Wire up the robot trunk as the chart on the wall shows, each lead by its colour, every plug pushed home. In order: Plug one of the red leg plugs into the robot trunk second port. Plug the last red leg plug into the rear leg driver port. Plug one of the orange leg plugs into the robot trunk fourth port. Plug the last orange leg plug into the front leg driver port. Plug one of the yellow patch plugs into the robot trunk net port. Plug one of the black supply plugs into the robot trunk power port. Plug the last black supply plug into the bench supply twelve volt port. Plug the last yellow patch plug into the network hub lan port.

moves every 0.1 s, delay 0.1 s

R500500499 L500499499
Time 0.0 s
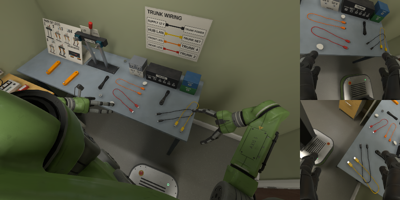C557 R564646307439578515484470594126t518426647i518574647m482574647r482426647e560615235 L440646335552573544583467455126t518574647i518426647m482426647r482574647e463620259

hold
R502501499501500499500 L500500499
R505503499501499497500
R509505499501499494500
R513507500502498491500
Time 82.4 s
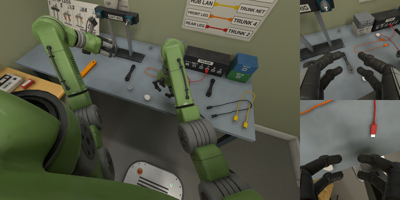C557 R525638351501600500576499435027t518478630i518521630m482521630r482479630e543604282 L459598385553564556573500431031t518523646i518477646m482476647r482523647e450607296

B531452499
L500499499 B529456500
B523465500
B514478500
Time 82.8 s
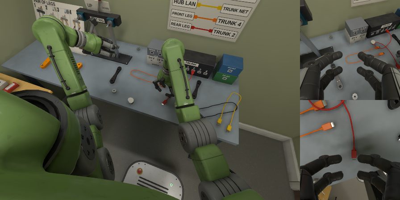C558 R523639351499600500576500434027t518478630i518521630m482521630r482479630e539604281 L457598385552565556573501431031t518523646i518477646m482476647r482523647e445607295

L494499497500500499500
hold
hold
L500500500
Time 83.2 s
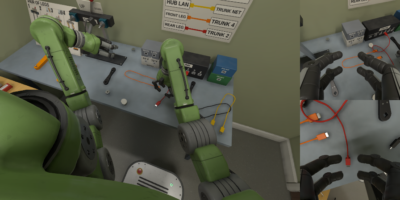C558 R522638351500600500576500435027t518478630i518521630m482521630r482479630e539604281 L457597384552564556573500432031t518523646i518477646m482476647r482523647e446607295

hold
hold
hold
hold
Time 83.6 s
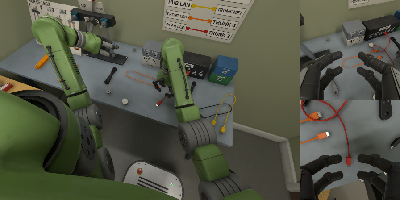C558 R523639351500600500576500434027t518478630i518521630m482521630r482479630e540604281 L458598385553564556573500431031t518523646i518477646m482476647r482523647e447607295

hold
hold
R500506499
R499513498
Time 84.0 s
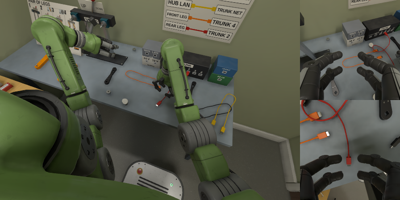C558 R523638351500600500576500435027t518478630i518521630m482521630r482479630e541604281 L458598385553564556573500431031t518523646i518477646m482476647r482523647e447607295

R498520497e499512497
R497525497e499511495
R496529498
R496531498
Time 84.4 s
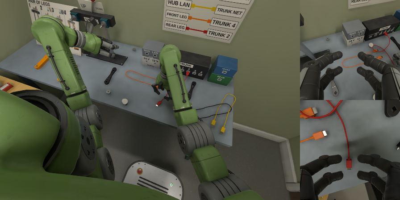C558 R522648350500600499576500434027t518478630i518521630m482521630r482479630e540610279 L458598385553564556573500431031t518523646i518477646m482476647r482523647e447607295

R498527498
R499523498
R500516498
R500511498
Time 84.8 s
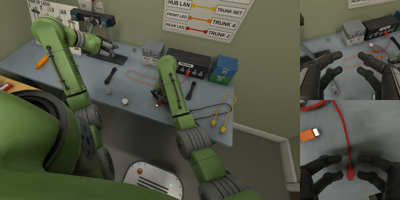C558 R521658350500600499576500435027t518478630i518521630m482521630r482479630e540615278 L458598385553564556573500431031t518523646i518477646m482476647r482523647e447607295

R500506499
hold
R501500499
hold
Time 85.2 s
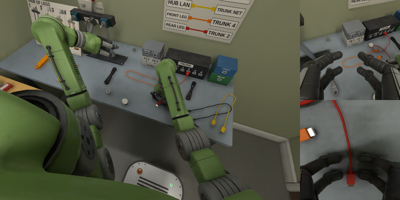C558 R521661350500600500576500434027t518478630i518521630m482521630r482479630e540616278 L458598385553564556573500431031t518523646i518477646m482476647r482523647e447607295

Rt500504500i500498500m500498500r500502500
Rt500507500i500495500m500495500r500505500
hold
Ri500495500m500495500r500505500
Ri500495500m500495500r500505500
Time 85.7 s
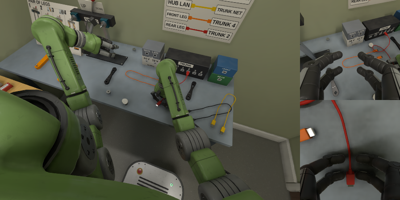C558 R521661350500600500576500434017t518485630i518517630m482517630r482483630e540616278 L458598385553564556573500431031t518523646i518477646m482476647r482523647e447607295

Rt500501500m500495500
Rt500502500i500496500m500501500r500500501
Rt500503500i500495500m500501500r500499500
Rt500504500
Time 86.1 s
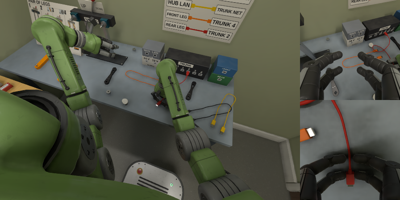C558 R521661350500600500576500435009t518487630i518512630m482516631r482485631e540616278 L458598385553564556573500431031t518523646i518477646m482476647r482523647e447607295

Rt500504500i500495500
Rt500503500i500495500
Rt500503500
Rt500503500i500495500
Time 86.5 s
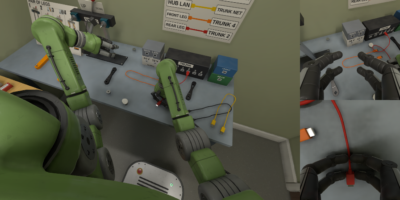C558 R521661350500600500576500434001t518491630i518507630m482516630r482484630e540616278 L458598385553564556573500431031t518523646i518477646m482476647r482523647e447607295

Rt500503500i500495500
Rt500504500i500495500
Rt500502498i500495497m500495498r500505498
Rt500509493i500485489m500485492r500515492
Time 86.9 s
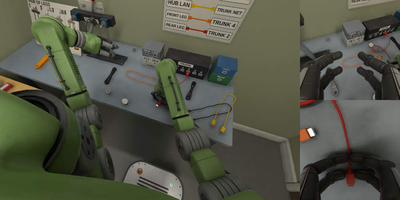C558 R521661350500600500576500434000t518492632i518507632m482516631r482484631e540616278 L458598385553564556573500431031t518523646i518477646m482476647r482523647e447607296

Rt500516487i500476480m500476484r500524484
Rt500518486i500474478m500475482r500526482
hold
Rt500517487
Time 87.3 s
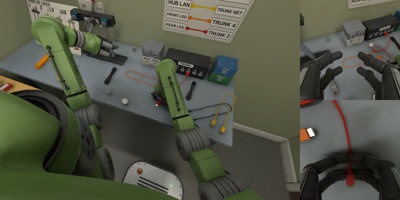C558 R521661350500600500576500435000t518492630i518505630m482514629r482486630e540616278 L458598385553564556573500431031t518523646i518477646m482476647r482523647e447607295

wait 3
R500494499
R500487499
R501479498500504500500
R502474498500509500500
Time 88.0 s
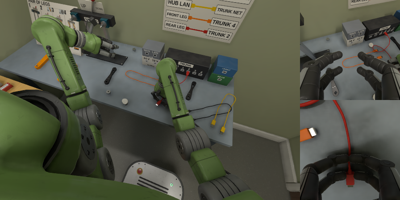C558 R521658350500600500575500434000t519492630i518506630m482514629r482486630e540614278 L458598385553564556573500431031t518523646i518477646m482476647r482523647e447607295

R502469497500515500500
R502466497500518500500
R503465497500519500500
R504466497500519500500
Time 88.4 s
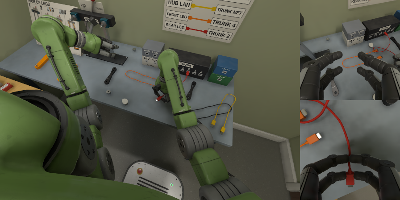C558 R521647349500600500562500422000t519492630i518506630m482514629r482486630e540608278 L458598385553564556573500431031t518523646i518477646m482476647r482523647e447607295

R505466497500519500500
R507466496499519500500
R510467497499519500500
R513468497500519500500
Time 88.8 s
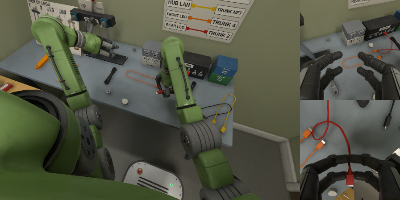C558 R523633349500600500539500408000t519492630i518506630m482514629r482486630e541597278 L458598385553564556573500431031t518523646i518477646m482476647r482523647e447607295

R516470497500519500500
R519472497500519500500
R523475498499519500500
R526478499500519500500
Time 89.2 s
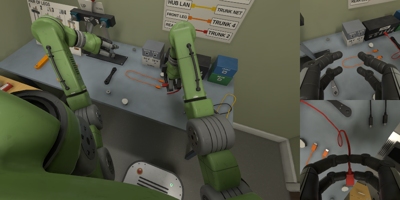C558 R529621348500600500512501401000t519492630i518506630m482514629r482486630e544586277 L458598385553564556573500431031t518523646i518477646m482476647r482523647e447607295

R529482499500519500500
R531486499500519500500
R532489499499519500500e512492502
R532493499499519499500
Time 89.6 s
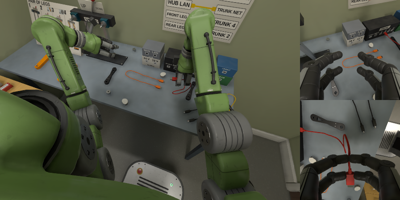C558 R541614348500600501485500401000t519492630i518506630m482514629r482486630e549578276 L458598385553564556573500431031t518523646i518477646m482476647r482523647e447607295

R533495500500519499500
R533497499500519500500
R533499499500519500500
R533499499500519499500e513502503 Le500499501
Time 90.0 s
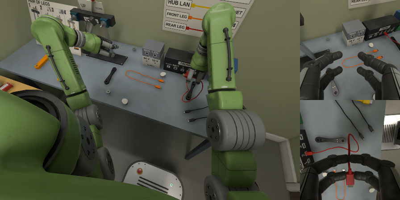C558 R554611348500600500458500409000t519492630i518506630m482514629r482486630e554576276 L458598385553564556573500431031t518523646i518477646m482476647r482523647e447607295

R532500500500519499500m500475483
R532499500501519500500
R532499500501519500500
R532500499500519499500e514502505 Le500499501
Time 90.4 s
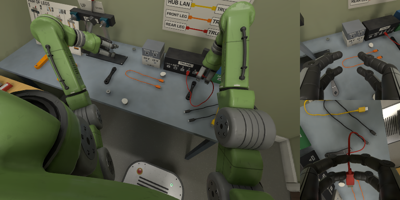C558 R567611349500600500435500424000t519492630i518506630m482514629r482486630e559576277 L458597385553564556573500431031t518523646i518477646m482476647r482523647e447607295

R531501500500519499500
R531502501501519500500
R531504501501519500500
R530507500500519500500
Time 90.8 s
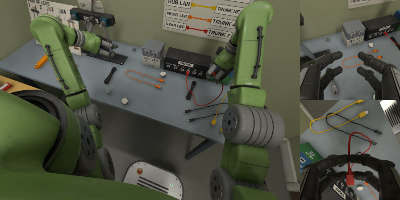C558 R580611349500600500417500444000t519492630i518505630m482514629r482486630e565576278 L457597385553564556573500431031t518523646i518477646m482476647r482523647e447606295

R529510501500519500500
R528513501500519500500
R525517501501519499500
R522521501501520499500
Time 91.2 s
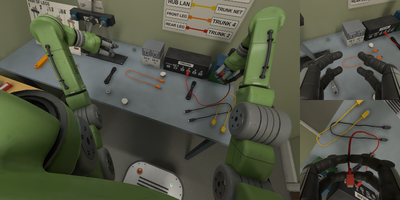C558 R592616350500600499405499469000t519492630i518505630m482514629r482486630e571577280 L457597385553564556573500431031t518523646i518477646m482476647r482523647e447606295

R516526501501519499500
R511528501501519500500
R505532501500519500500
R501533501500519500500
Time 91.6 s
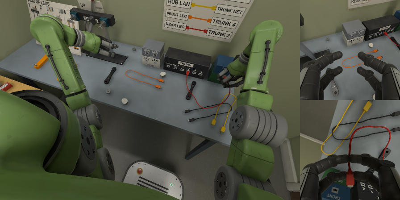C558 R599626351500600500400500496000t519492630i518505630m482514629r482486630e574583281 L457597385553564556573500431031t518523646i518477646m482476647r482523647e447606295

R498533502501519499500
R498532502501519499500
R499531503501516500500
R500528505501512500500
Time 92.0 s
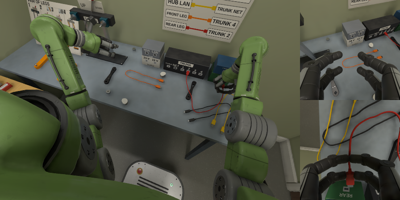C558 R599640352501600500403501523000t519492630i518505630m482514629r482486630e573591281 L457597385553564556573500431031t518523646i518477646m482476647r482523647e447606295

R502524507500507500500
R503518508
R504510508
R503504507
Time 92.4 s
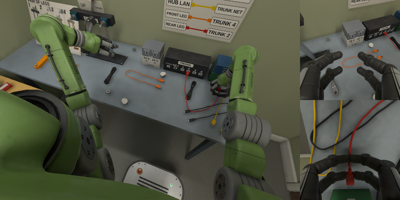C558 R599650355500600499406500535000t519492630i518505630m482514629r482486630e574594283 L457597385552564556573500431031t518523646i518477646m482476647r482523647e447606295

R502500504
hold
R500499499501500500500
R500499499
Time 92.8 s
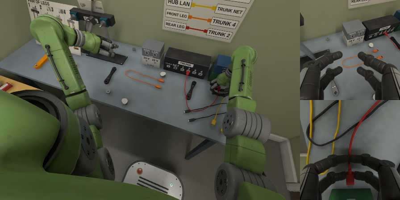C558 R600652358500600499406500535000t519492630i518505630m482514629r482486630e575594285 L457597385552564556573500431031t518523646i518477646m482476647r482523647e447606295

R501499500
R503499505
R504499512
R506499518
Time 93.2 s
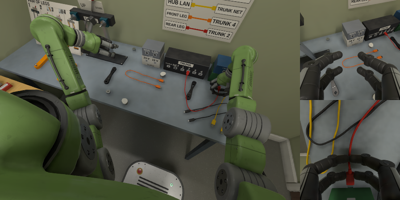C558 R601652359500600500406500535000t519492630i518505630m482514629r482486630e575594286 L457597385553564556573500431031t518523646i518477646m482476647r482523647e447606295

R507499521500501500500
R507499518
R505498514
R503499506
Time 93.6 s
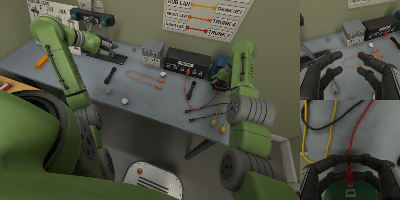C558 R603652367500600499406500535000t519492631i518505630m482514629r482486630e578587294 L457597385552564556573500431031t518523646i518477646m482476647r482523647e447606295

hold
R500499499
hold
hold
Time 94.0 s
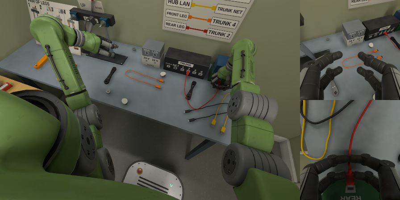C558 R604651369500600499407500535000t519492631i518505630m482514629r482486630e578586296 L457597385552564556573500431031t518523646i518477646m482476647r482523647e447606295

hold
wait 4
R501500500
R502500502499500501500
R502499503
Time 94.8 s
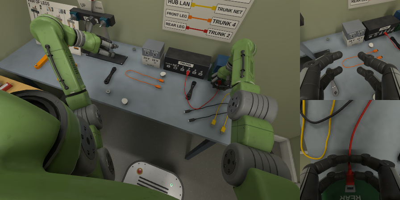C558 R604652369500600500407500535000t519492631i518505630m482514629r482486630e579586296 L457597385553564556573500431031t518523646i518477646m482476647r482523647e447606295

R502498504
R502499504
R502499505501500499500
R502499506
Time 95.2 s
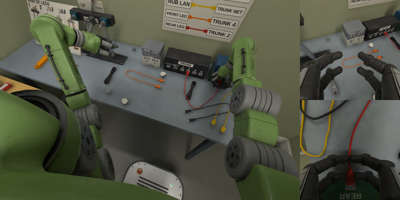C558 R605652371499600498406500535000t519492631i518505630m482514629r482486630e580582299 L457597385553564556573500431031t518523646i518477646m482476647r482523647e447606295

R503499507502500500500
R503498507
R503498507
hold
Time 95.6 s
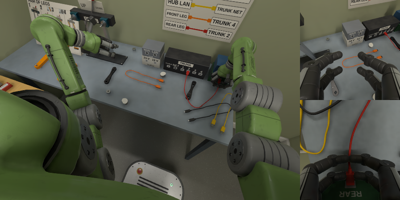C557 R606652373500600499406500535000t519492631i518505630m482514629r482486630e581580302 L458597385553564556573500431031t518523646i518477646m482476647r482523647e447606296

Rt500518486
R501497503e500504500
R500497500e499509496
R499497497e498510496
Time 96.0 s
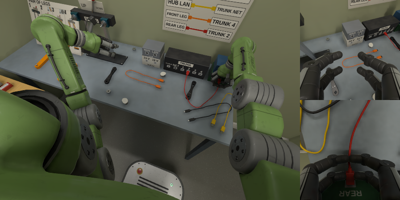C557 R606652374500600499406500535000t519492631i518505630m482514630r482486630e581581303 L458597385553564556573500431031t518523646i518477646m482476647r482523647e447606296

R499497495500500500500
hold
hold
hold
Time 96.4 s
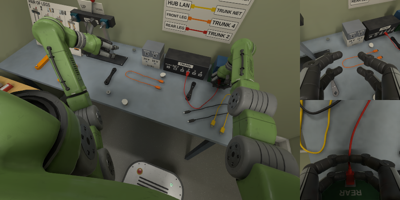C558 R605653372500600500406500535000t519492631i518505630m482514630r482486630e580586299 L457599385552564556573500431031t518523646i518477646m482476647r482523647e447607294

R499499497m500475482
R500499498
hold
hold
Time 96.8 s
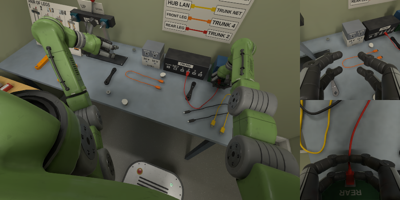C558 R605653372500600499406500535000t519492631i518505630m482514630r482486630e580585299 L457598384552564556573500431031t518523646i518477646m482476647r482523647e447607294

hold
L506504499501504499500t500499500i500501500m500501500r500498500
Rt500512490i500480485m500480487r500521487 L513509499502509498500t500498500i500504499m500504499r500495499
R499499496t500499496i500498495m500494495r500507495 L519514500503513497500t500492498i500512497m500512497r500487496
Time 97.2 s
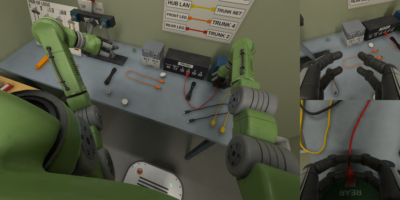C558 R605653372500600499406500535000t519492631i518505630m482514630r482486630e580585299 L458599385554564555572500430030t518523646i518477646m482476647r482523647e447608294

Rt500487501i500515500m500507500r500494500 L523518501504516496500t500498499i500503499m500503499r500497499
R498497494t500485501i500519501m500510501r500490501 L528522501504518495500t500501501i500498501m500498501r500503501
R498493493t500485502i500520502m500511502r500489501 L531524501503518495500
R498489492t500494500i500509501m500507501r500493501 L532524501503517495500t500502501
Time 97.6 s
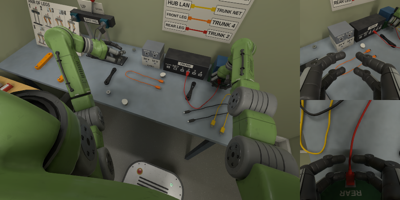C558 R605653371500600499406500535017t519482631i518515630m482518629r482482630e579586298 L468607385568558545555500416021t518519646i518482645m482482645r482517645e448611295

R498487491500501501500m500502500r500498500 L532525502503517495500
R497485489498504501500t500501500i500499500r500501500 L531526503502518494500
R497483489497509501500m500499500 L532525503502518494500
R496482488495514502500 L532525503502517494500
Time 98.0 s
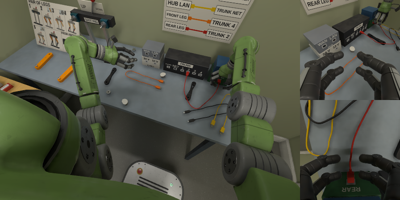C558 R604648369499600499407500537032t519476631i518524631m482524630r482476630e579587296 L481617386581552528532500405026t518521647i518479646m482479646r482521647e450614300

R497482488495518503500e504487502 L532525502501517495500
R499482487495519504500e505489502 L533524502501517495500e504500514
R501484487495519504500 L533522503501517495500e508495527
R503483487495519504500 L533520504500517494500
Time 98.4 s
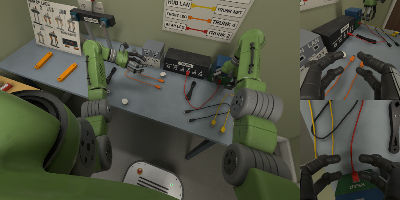C558 R603640364495600494418500557031t519476631i518524631m482523630r482476630e579582295 L495627387589545507508500400026t518521647i518479646m482479646r482521647e452613308

R503485486494519505500 L531520504499517494500
R504485486495519505500 L527517503500514496500
R506486486496519505500 L523512502500511497500
R507487485496519505500 L517508500
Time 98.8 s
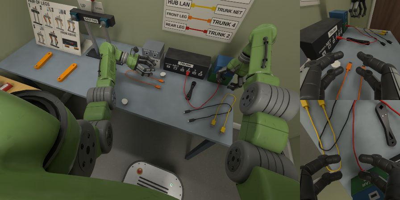C558 R604634359487599489437500577031t519476631i518524631m482523630r482476630e582574294 L508635388592537485484500401026t518521647i518479646m482479646r482521647e456608320

R508487486497519506500 L512506499500502500500
R507488486497519506500 L507503499
R508489486497519506500
R508489486498518506500
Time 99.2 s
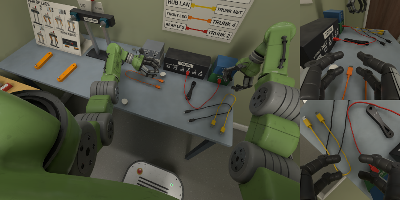C558 R606629354477597490460500592031t519476631i518524631m482523630r482476630e586572291 L513638389591536479478500402026t518521647i518479646m482479646r482521647e459606325

R509489486498518506500
R509488486498519506500
R509489487499519506500
R509489487500519506500
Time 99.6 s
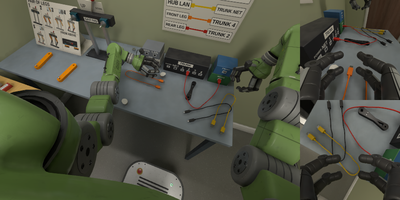C558 R610624349467594495486500599031t519476631i518524631m482523630r482476630e591572286 L513638389591536480478500402026t518521647i518479646m482479646r482521647e459606324

R509489486500518506500
R510488486500518506500
R510489487500519507500
R510489487501519507500
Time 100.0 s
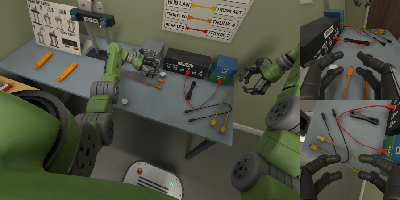C558 R614620345460591505512500599031t519476631i518524631m482523630r482476630e594573279 L513638389591536480478500402026t518521647i518479646m482479646r482521647e459606325

R510489486502519506500
R510488486502518506500
R510488486502518506500
R510489486503519505500
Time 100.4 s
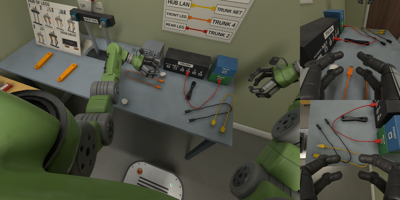C558 R618615340455587519539500592031t519476631i518524631m482523630r482476630e595575271 L513638389591536480478500402026t518521647i518479646m482479646r482521647e458606325

R510489486503519505500
R510488486503518505500
R511488486504518505500
R511489486504519505500
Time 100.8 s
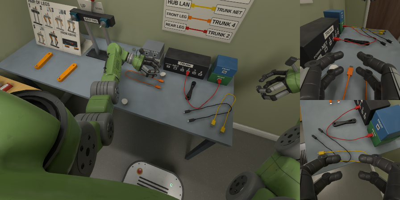C558 R622611335456583535562500578031t519476631i518524631m482523630r482476630e594577262 L513638389591536480478500402026t518521647i518479646m482479646r482521647e459606325

R511489485504519504500
R511489485504518504500
R511489485505518504500
R511489485505518503500
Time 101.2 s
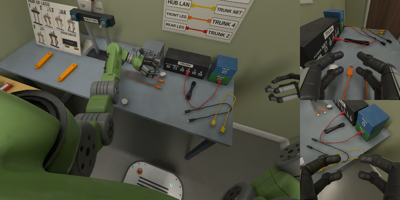C558 R627606330463578551581500559031t519476631i518524630m482523630r482476630e591580254 L513638389591536480478500402026t518521647i518479646m482479646r482521647e459606325

R511489485506519503500
R510489485506519503500
R510489485506519502500
R510489485505518501500
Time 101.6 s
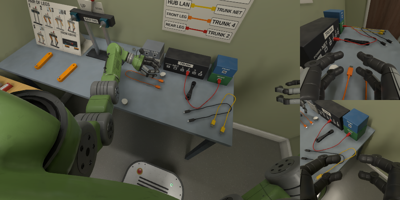C558 R632601325475572565594500535031t519476631i518524630m482523630r482476630e588589247 L513638389591536480478500402026t518521647i518479646m482479646r482521647e459606325

R510490486505518501500
R508492488505515501500
R507493489504512501500
R505494492503507500500
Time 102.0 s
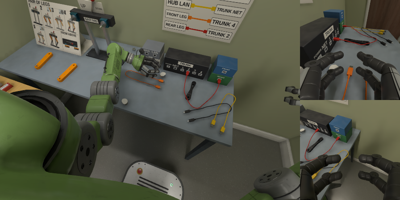C558 R637597320492566574599500511031t519476631i518524630m482523630r482476630e584597242 L513638389591536480478500402026t518521647i518479646m482479646r482521647e459606325

R503496494501503500500
hold
hold
R500499499
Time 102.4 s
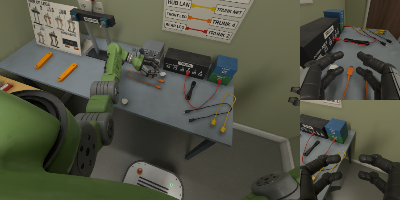C558 R639596317497565576600500504031t519476631i518524630m482523630r482476630e584598240 L513638389591536480478500402026t518521647i518479646m482479646r482521647e459606325

hold
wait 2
R499500500 L499499499
L498499499
hold
